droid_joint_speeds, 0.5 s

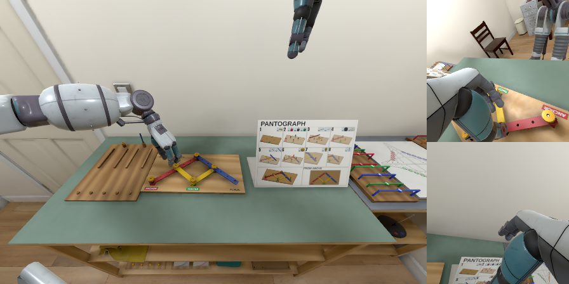R joints 137 29 -73 101 77 -105 74, 689 -14 528, 0 0 -100, 99 -11 0, 119, tips 21 -14 152, 30 130 154, 6 130 155. L joints 127 76 -112 107 128 -72 -84, 553 370 114, -1 -1 -100, 25 97 -1, 31, tips 22 -32 153, 34 -84 154, 9 -84 154. Torso joints 452. Base. Camera 210 30 569, 72 27 -63, 35 -94 0

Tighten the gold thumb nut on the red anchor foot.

[0.00, 0.00, 0.00, 0.00, 0.00, 0.00, 0.00, 0.00, 0.000, 0.000, 0.000, 0.000, 0.000, 0.000, 0.000, 0.000, 0.000, -0.01, 0.56, 0.07, 0.48, -0.63, 0.57, 1.36, 0.74, 0.000, 0.000, 0.000, 0.000, 0.000, 0.000, 0.000, 0.000, 0.000, -0.001, 0.000, 0.000, 0.000]
